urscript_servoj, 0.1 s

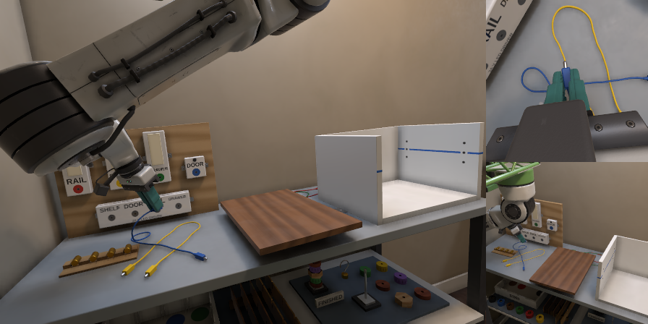R joints -100 62 97 94 -82 -71 57, 700 242 112, 27 -32 -91, -76 -65 0, 11. Torso joints 556. Base. Camera -5 231 305, 92 -36 -14, -37 -92 -10
servoj([-1.7482, 1.0736, 1.6995, 1.6479, -1.4267, -1.2375, 0.9925])
rq_move(226)
set_torso([0.556])
set_base([0.000, 0.000, 0.0000])

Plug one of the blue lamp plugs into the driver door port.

servoj([-1.7374, 1.0582, 1.6601, 1.6254, -1.3436, -1.1837, 0.7387])
rq_move(254)
set_base([0.000, 0.000, 0.0001])
